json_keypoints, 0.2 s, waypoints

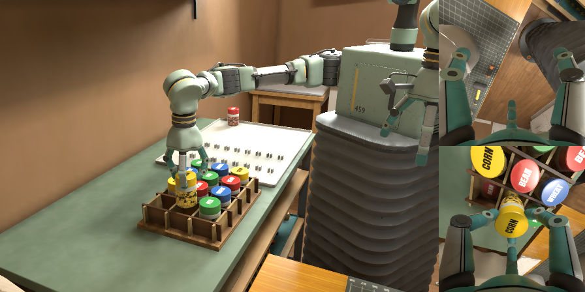R 615 -163 154, 0 0 -100, -42 91 0, 48, tips 0 -33 145, 28 16 146, -27 16 146. L 303 257 327, 0 0 -100, 0 -100 0, 142, tips 0 82 147, 71 -41 147, -71 -41 147. Base. Camera 1000 619 594, -49 -79 -37, -85 53 0
{"right": {"points": [615.0, -162.9, 274.4, 629.5, -194.2, 154.5, 600.5, -132.4, 154.3], "thumb": [0.0, -33.0, 145.3], "index": [27.8, 16.0, 145.6], "middle": [-27.1, 15.8, 145.6]}, "left": {"points": [303.3, 257.2, 447.4, 303.2, 175.8, 327.6, 303.2, 337.9, 327.2], "thumb": [0.0, 82.0, 146.6], "index": [71.1, -41.1, 146.5], "middle": [-71.1, -41.0, 146.5]}, "base": [0.0, 0.0, 0.000]}

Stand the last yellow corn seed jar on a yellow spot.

{"right": {"points": [614.4, -163.4, 243.1, 625.9, -188.1, 123.2, 603.2, -139.5, 123.0], "thumb": [0.0, -1.2, 130.0], "index": [-9.3, -7.5, 120.6], "middle": [9.1, -8.8, 119.6]}, "left": {"points": [303.3, 256.7, 447.4, 303.2, 175.5, 327.6, 303.2, 337.6, 327.3]}}
